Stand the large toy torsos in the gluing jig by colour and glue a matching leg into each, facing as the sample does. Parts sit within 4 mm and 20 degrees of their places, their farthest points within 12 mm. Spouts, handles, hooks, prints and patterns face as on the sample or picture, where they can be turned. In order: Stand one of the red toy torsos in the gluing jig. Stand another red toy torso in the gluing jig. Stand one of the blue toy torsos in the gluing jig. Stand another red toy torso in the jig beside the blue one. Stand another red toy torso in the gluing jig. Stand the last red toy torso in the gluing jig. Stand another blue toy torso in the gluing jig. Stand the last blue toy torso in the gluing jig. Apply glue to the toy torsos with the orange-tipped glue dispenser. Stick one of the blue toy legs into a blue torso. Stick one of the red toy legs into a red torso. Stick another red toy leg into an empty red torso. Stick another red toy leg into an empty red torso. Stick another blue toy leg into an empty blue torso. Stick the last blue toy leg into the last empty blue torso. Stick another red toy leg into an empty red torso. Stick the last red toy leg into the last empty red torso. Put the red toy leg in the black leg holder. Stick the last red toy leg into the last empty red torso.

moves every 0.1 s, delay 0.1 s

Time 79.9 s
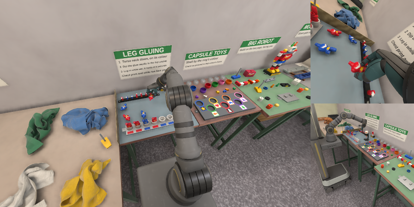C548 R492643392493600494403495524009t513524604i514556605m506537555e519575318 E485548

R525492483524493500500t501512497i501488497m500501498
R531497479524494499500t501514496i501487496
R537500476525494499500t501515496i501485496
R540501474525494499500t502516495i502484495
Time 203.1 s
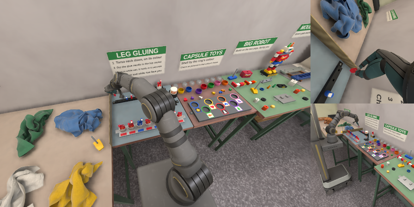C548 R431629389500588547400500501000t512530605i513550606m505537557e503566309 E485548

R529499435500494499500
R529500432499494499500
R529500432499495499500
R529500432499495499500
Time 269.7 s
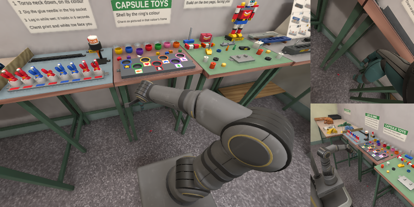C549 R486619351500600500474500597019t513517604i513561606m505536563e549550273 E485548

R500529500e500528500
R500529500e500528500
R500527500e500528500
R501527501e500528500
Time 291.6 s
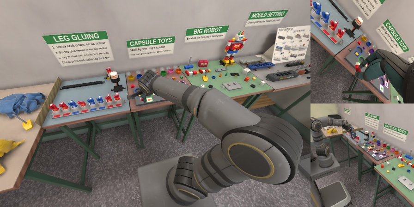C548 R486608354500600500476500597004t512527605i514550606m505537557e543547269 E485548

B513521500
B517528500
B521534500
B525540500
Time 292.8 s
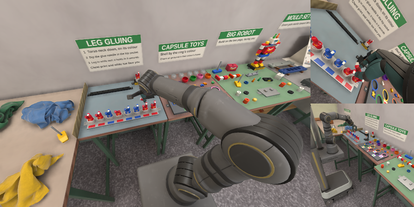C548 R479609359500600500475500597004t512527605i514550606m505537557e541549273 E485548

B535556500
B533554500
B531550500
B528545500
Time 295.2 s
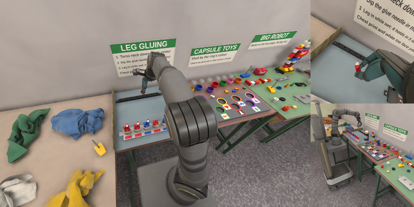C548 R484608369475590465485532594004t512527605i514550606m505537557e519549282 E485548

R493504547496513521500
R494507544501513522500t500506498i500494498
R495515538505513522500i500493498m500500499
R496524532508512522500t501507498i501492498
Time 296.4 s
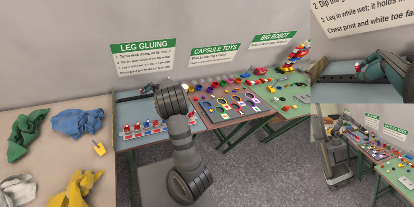C548 R478631393417556494498507600004t511526605i513549606m505537556e514561305 E485548

Rm500500501
hold
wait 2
R500503501
R499506501
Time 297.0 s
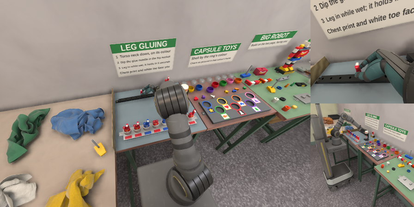C548 R479632393416554496498505600004t511526605i513549606m505537557e514561306 E485548

R499508501
R500508501
R501507501
R501506500
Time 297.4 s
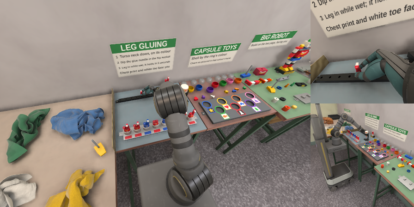C548 R478635393416554496498505600004t511526605i513549606m505537557e513562307 E485548

R500506500
R500505500
R500505500
R501504500
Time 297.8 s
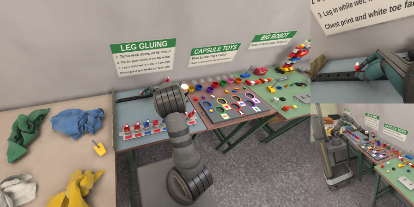C548 R478637393416554496498505600004t511526605i513549606m505537557e513563308 E485548

hold
hold
hold
hold
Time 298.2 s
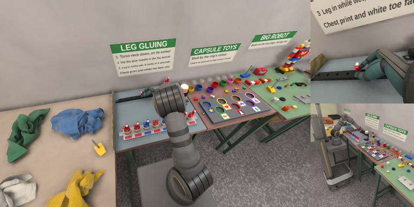C548 R478638393416554496498505600005t512526605i513549606m505537557e513564309 E485548

hold
Rt500504499i500497499
Rt500501500i500499500
Rt500499500i500501500
Rt500498500i500501500
Rt500498500i500502500
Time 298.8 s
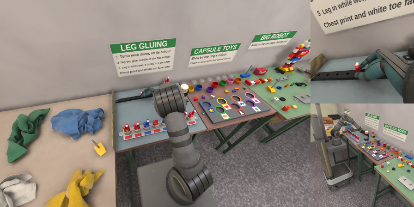C548 R478638393416554496498505600006t511525605i513550606m505537557e513564309 E485548

Rt500497500i499502500
Rt501495500i500507500m500500501
Rt501494500i500508500m500500502
Rt501496500m500501503
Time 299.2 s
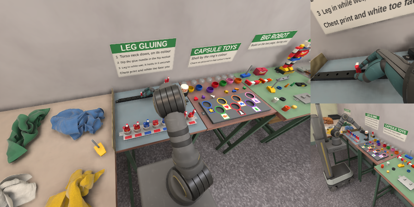C548 R478638393416554496498505600010t511522605i513553606m505537557e513564309 E485548

hold
Rm500500502
Rm500500502
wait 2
Rm500500501
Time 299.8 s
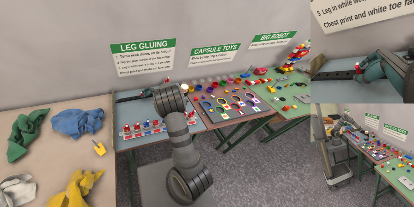C548 R478638393416554496498505600018t512518605i513560606m505537561e513564309 E485548

R505496501
R510492501m500499501
R513483501
R512474500
R508465500503497498500
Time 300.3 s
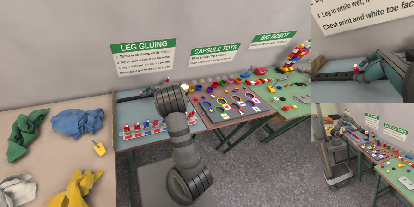C548 R481636393416554496498505600018t512518605i513560606m506537562e514563308 E485548

R504460500507493495500t501501500
R501460501511488492500
R499464501513485490500
R499475501515484489500
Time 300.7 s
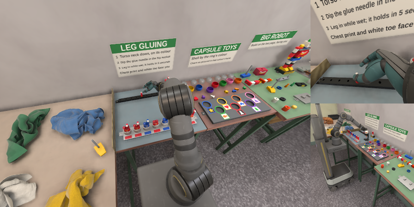C548 R482624393418558494492499600017t513519605i513560606m506536562e517559304 E485548

R498484501516483489500
R498492500516483489500
R498496500516482489500
R497498500516482489500
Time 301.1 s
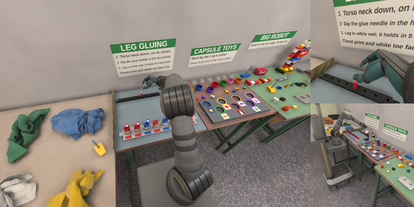C548 R482618393428568491473484595017t513519605i513560606m506536562e517558304 E485548

R497499500516482488500
R496499500516483488500
R496499500516483488500e495504505
R496498500516483489500e494504504
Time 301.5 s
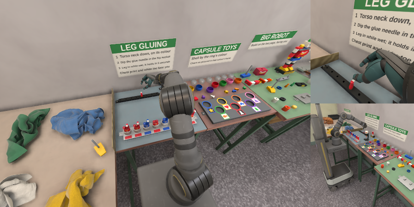C548 R481618393439579491452472583017t513519605i513560606m506536562e517560305 E485548

R495499499516482489500
R495499499516483489500
R495499499516483489500
R495499499516483488500
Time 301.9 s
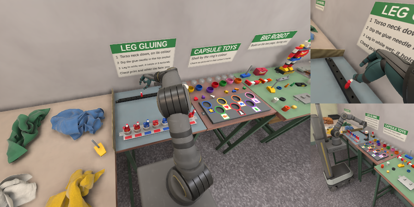C548 R480618393451587496434466567017t513519605i513560606m506536562e515561307 E485548

R495499499516482488500
R495499499516482488500
R495499499516482489500
R495499499516483489500
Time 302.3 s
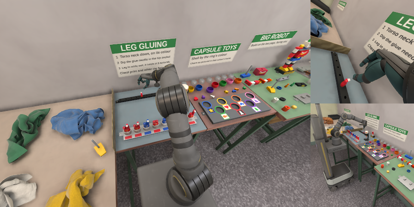C548 R479618393462593504418465546017t513519605i513560606m506536562e515562307 E485548

R496499499516483489500
R497499498516483488500
R497499498516483488500
R497499498516483489500
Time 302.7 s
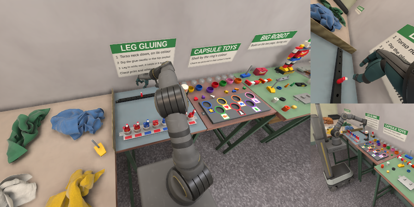C548 R478618393472595514407470523017t513519605i513560606m506536562e514562307 E485548

R498500498516482489500
R498501499516482489500
R498502499516483488500
R499510499516483488500
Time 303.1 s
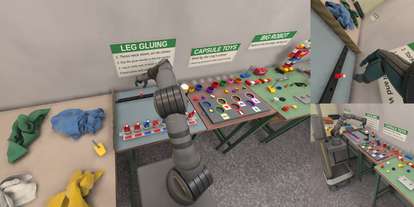C548 R477618393480594527402480499017t513519605i513560606m506536562e513562307 E485548

R500517498515483488500
R500521498513485490500
R500520499511488492500e493503500
R500514499507492495500
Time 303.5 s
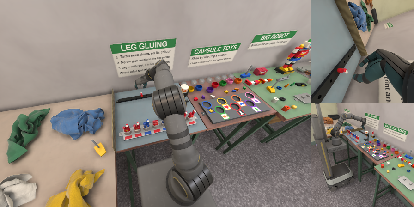C548 R477622393486590540403494478017t513519605i513560606m506536562e512562306 E485548

hold
hold
hold
hold
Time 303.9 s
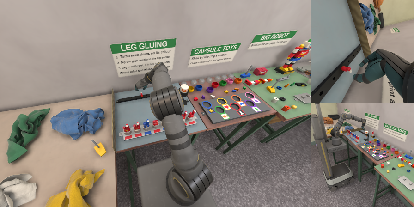C548 R477626392486588545404500471017t513519605i513560606m506536562e511563306 E485548

hold
hold
R501499501
hold
hold
R501500500
R501500500
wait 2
R501506500500499500500t500504499i500496499
R502513500501498500500t500508498i500491498m500500498
R502519501t500503499i500497499m499500500
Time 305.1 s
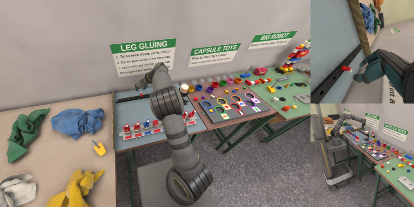C548 R477626393486588545404500471016t513519605i513559606m506536562e511563307 E485548

R501519501t500505499i500495499m500500499
R501516500t500497501i500503501m500500501
R501512500
hold
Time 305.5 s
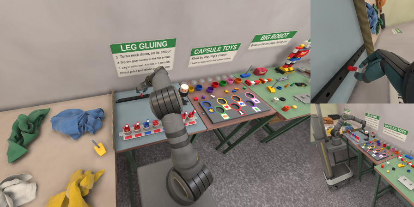C548 R477632393486588545405500470008t513525604i513554605m505536561e510564308 E485548

hold
hold
hold
Rt500503500i500497500
Rt500506500i500495500
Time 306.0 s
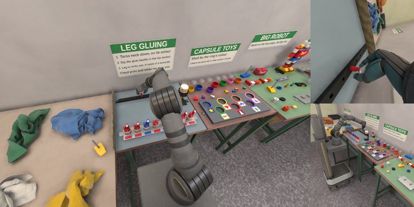C548 R477634393486588545405500470013t513521604i513557605m505536562e510565309 E485548

Ri500495500
Rt500505500i500495500
Rt500504500i501494500
Rt500504500i501494500
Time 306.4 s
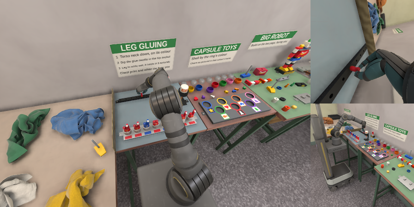C548 R477634393486588545405500470004t513528604i513551606m505536562e510565309 E485548

Rt500505500
Rt500503499i500496498
Rt500504498i500495498m500500498
R501496500m500500497
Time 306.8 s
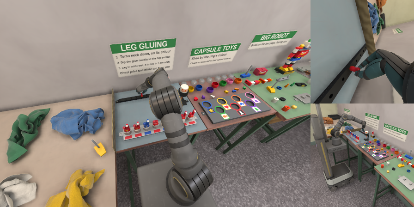C548 R477633393486588545405500470002t513529605i513549606m505536562e510565309 E485548

R500491500
R500483500m500500497
R500476500499501500500
R500466500498505499500m500500498
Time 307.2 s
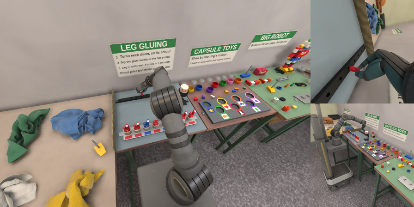C548 R477630393486588545405500470001t513529604i513548606m505536559e510564308 E485548

R500458500497510499500
R500454500495516498500
R499456499494521498500
R500465499494524497500e494491481
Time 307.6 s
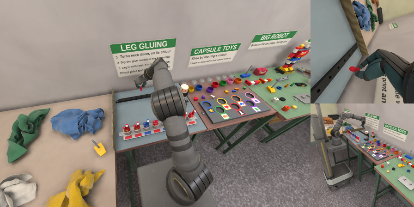C548 R477618393492590543402501481001t513529604i513548606m505536557e511561304 E485548

R500474497494525496500
R501484496494525496500
R502492494494525495500
R503497492494525495500
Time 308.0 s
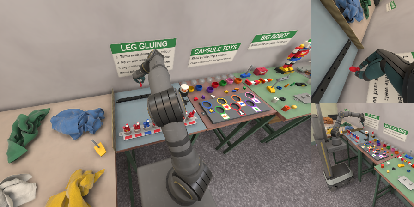C548 R478610391508593537400505508001t513529604i513548606m505536557e510558298 E485548

R503498491495525494500
R504499489496526494500
R504499487496526493500
R505499485496525493500
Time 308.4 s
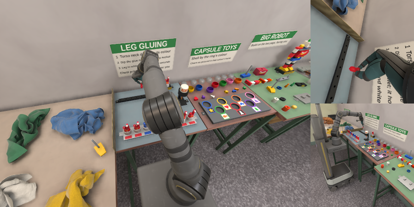C548 R479609388523593527407512535001t513529604i513548606m505536557e507556293 E485548

R506500484497525492500e484501481
R507500483497525492500e482503480
R508500481498525492500e480504479
R509500479499525492500
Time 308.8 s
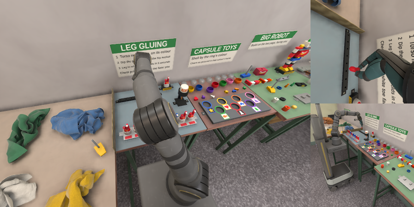C548 R482609382537592515422522559001t513529604i513548606m505536557e503556286 E485548

R510500477499525491500
R511500476500525491500
R511500474500525491500
R512499472501525491500
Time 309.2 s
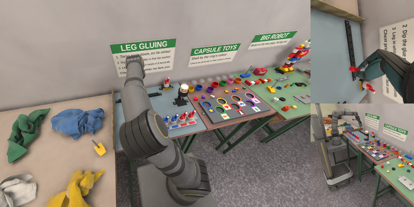C548 R485610374548588503443528577001t513529604i513548606m505536557e497558279 E485548

R513500470502525491500
R514500469502525491500
R515500469503525491500
R514500469503525492500e479520477
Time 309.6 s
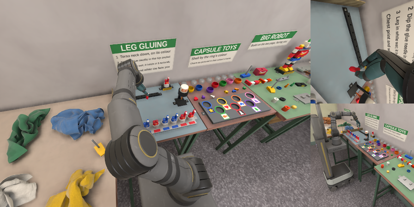C548 R490610364555583490470531590001t513529604i513548606m505536557e491562271 E485548

R514500470504525492500
R513500472505525492500
R513500473505525492500
R512500475505525493500
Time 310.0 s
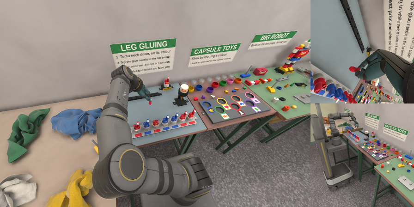C548 R494609354558579479498527596001t513529604i513548606m505536557e485568264 E485548

R512500476506525493500
R511500478506525493500
R511500480507524494500
R510500482507524494500
